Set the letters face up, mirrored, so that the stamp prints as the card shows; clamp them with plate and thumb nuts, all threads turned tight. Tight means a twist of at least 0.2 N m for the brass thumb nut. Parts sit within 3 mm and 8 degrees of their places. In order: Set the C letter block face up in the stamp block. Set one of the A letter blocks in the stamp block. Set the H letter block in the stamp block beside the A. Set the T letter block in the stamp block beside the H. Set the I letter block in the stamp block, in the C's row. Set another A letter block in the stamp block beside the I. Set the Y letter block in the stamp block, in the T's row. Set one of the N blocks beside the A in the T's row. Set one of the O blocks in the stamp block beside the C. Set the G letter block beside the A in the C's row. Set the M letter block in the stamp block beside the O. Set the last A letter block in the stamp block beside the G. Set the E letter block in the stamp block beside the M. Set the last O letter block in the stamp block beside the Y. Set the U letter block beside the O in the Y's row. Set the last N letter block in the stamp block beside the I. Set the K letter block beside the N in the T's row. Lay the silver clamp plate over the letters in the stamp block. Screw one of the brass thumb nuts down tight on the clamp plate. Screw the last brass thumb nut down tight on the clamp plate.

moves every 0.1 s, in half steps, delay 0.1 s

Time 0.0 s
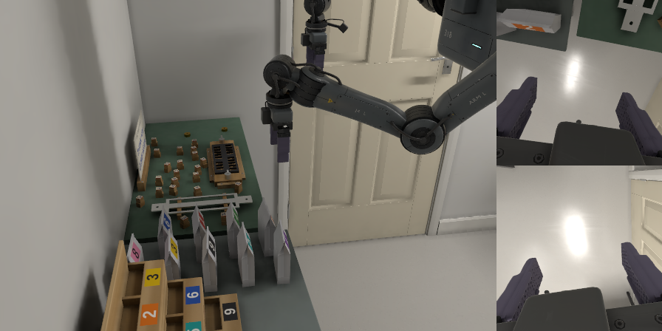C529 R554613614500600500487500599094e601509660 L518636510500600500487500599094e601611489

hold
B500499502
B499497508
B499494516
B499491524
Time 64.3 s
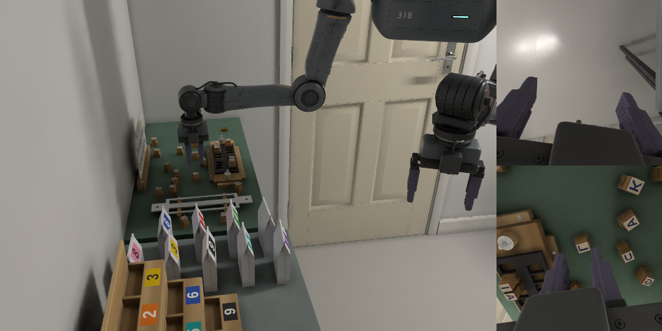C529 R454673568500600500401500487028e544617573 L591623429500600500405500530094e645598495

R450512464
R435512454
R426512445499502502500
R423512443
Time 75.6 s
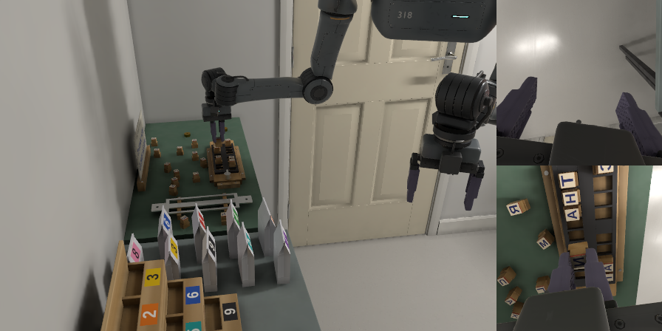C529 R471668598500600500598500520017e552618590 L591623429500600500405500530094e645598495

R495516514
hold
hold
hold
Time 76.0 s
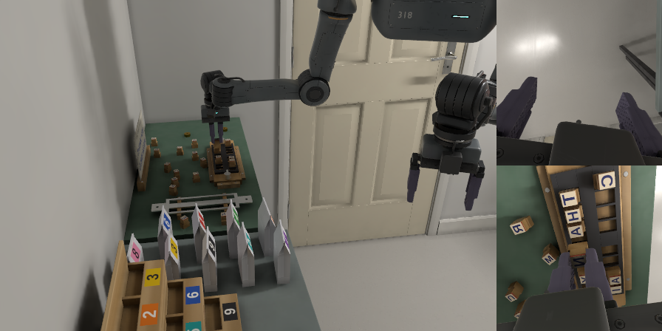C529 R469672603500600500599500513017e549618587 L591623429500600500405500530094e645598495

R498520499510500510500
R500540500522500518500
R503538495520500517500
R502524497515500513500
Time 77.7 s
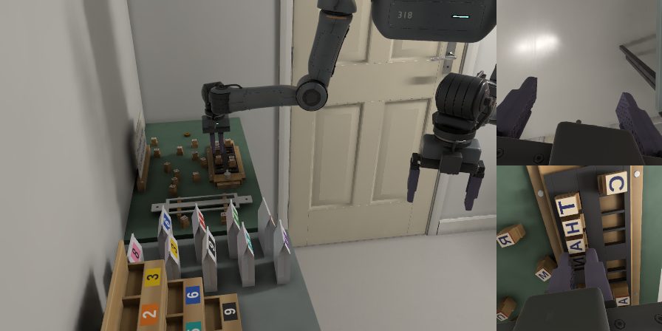C529 R469681603500600500599500513017e547618576 L591623429500600500405500530094e645598495

hold
R500498500
R501484498
R497470500
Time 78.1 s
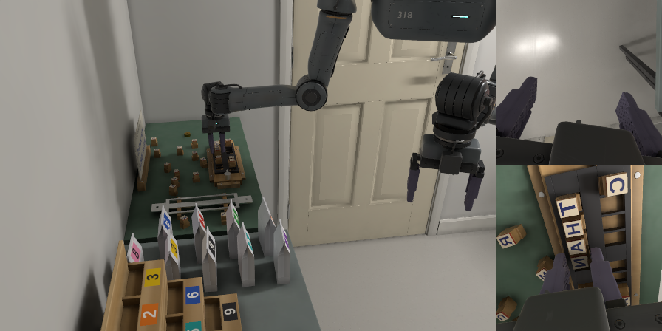C529 R469681603500600500599500513028e547618576 L591623429500600500405500530094e645598495

R487472505503490500500
R471478509506478502500
R446486513510462503500
R423494519514446505505
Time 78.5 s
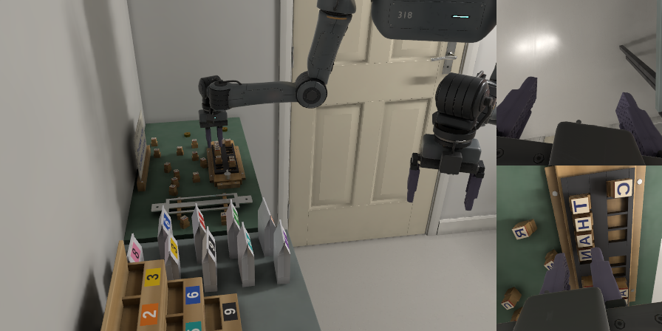C529 R467676604500600502598500518028e547618582 L591623429500600500405500530094e645598495

R407498524514434508500
R403502526515430510500
R399504524515428513500
R398506523514428515500
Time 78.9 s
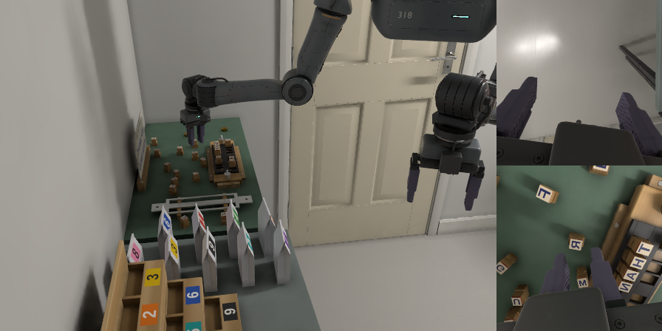C529 R447675609491599511578500563029e535614580 L591623429500600500405500530094e645598495

R398510523512430518500
R401512522509432519500
R411516518504436518500
R421516515503444517500
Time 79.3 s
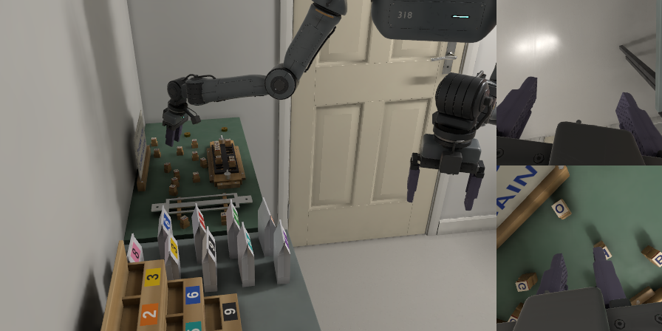C529 R425677614474596510535499594033e523609580 L591623429500600500405500530094e645598495

R444516509501460513500
R465516504501476508500
R484512501499488504500
hold
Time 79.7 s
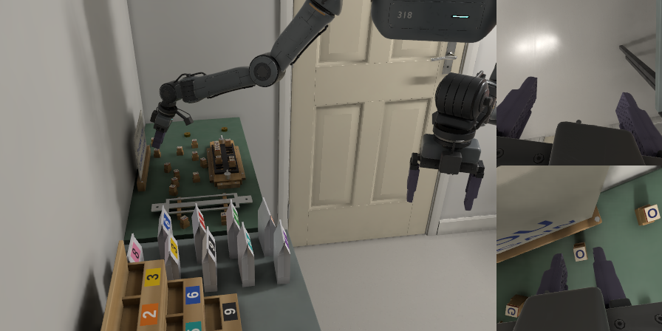C529 R412680616464593502506500600033e513601586 L591623429500600500405500530094e645598495

hold
hold
hold
hold
R502512501
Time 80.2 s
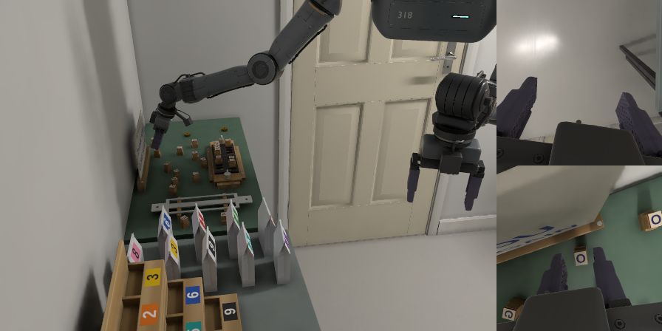C529 R411681616463593501503500600033e512601587 L591623429500600500405500530094e645598495

R502526501
R502526501
R502520501
hold
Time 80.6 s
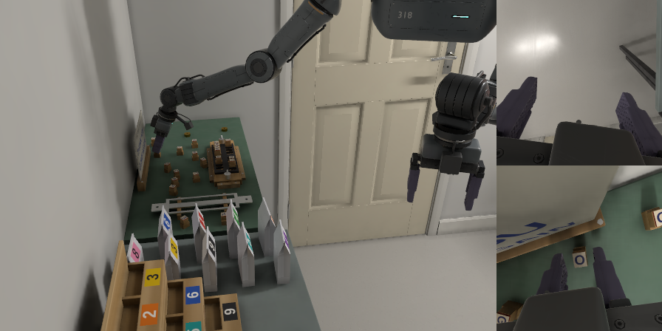C529 R411685616463593501503500600033e511599588 L591623429500600500405500530094e645598495

R500504500
hold
R500500500500500500476
hold
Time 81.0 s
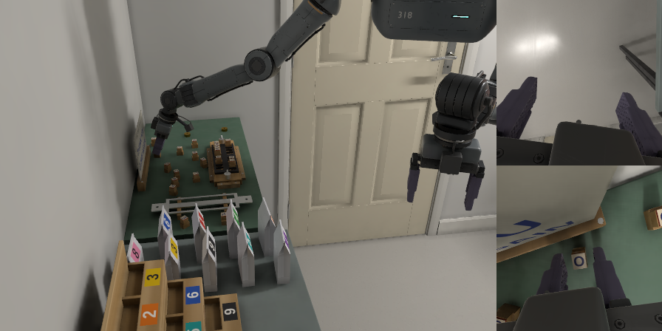C529 R411687616463593501503500600033e510599589 L591623429500600500405500530094e645598495

hold
hold
hold
hold
hold
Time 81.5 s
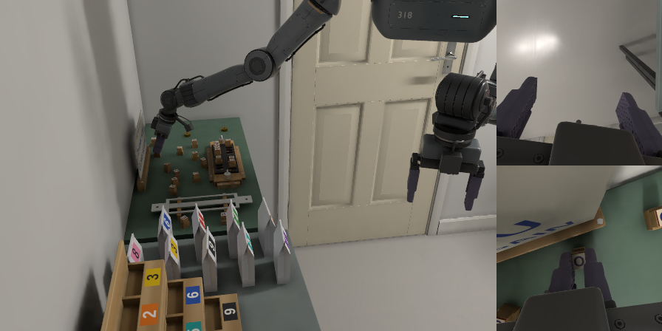C529 R411687616463593501503500600016e510599589 L591623429500600500405500530094e645598495

hold
R500490500
R500474500
R503464500
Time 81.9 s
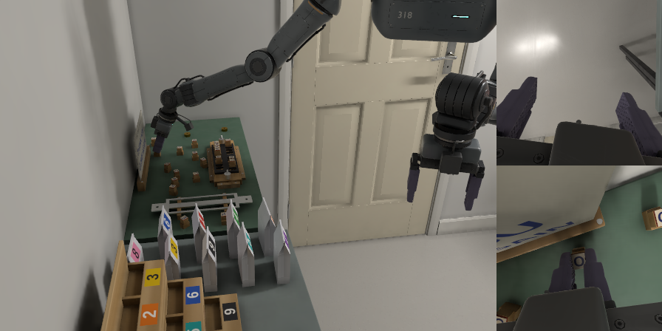C529 R411685617463593501503500600015e510599588 L591623429500600500405500530094e645598495

R503460500
R518464503500498500500
R541470507500494500500
R568482512500490500500
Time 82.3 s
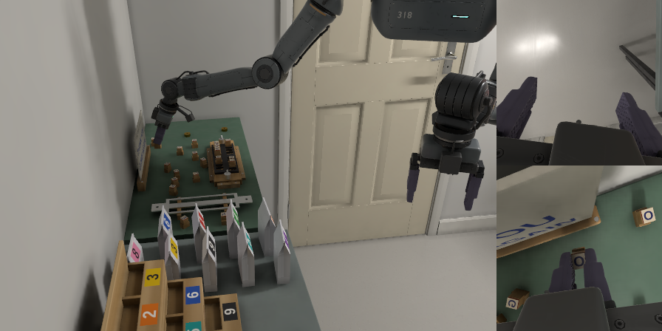C529 R414677617463593500501500600015e516604585 L591623429500600500405500530094e645598495

R587492513500488500500e572544468
R593500515500488500500e570538464
R593506515500488500500
R583514515501490498500
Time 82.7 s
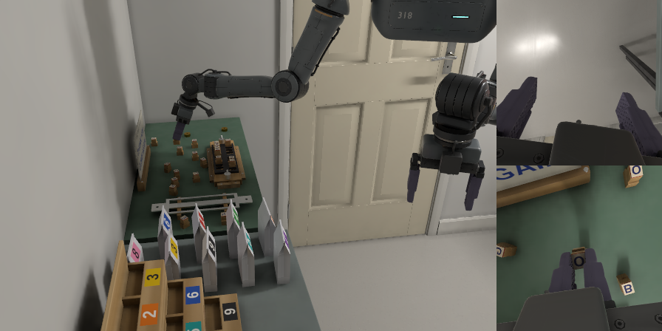C529 R433675620462593497493500600015e531613579 L591623429500600500405500530094e645598495

R563522511501492498500
R538530505500494500500
R516538502
R504540501
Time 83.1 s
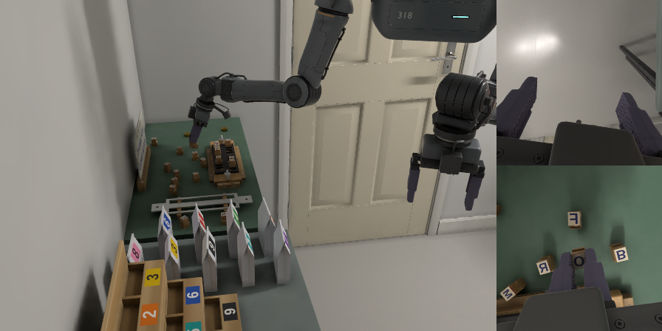C529 R445680622463593496487500599015e539616575 L591623429500600500405500530094e645598495

R500532500
R498522499500500500518
hold
hold
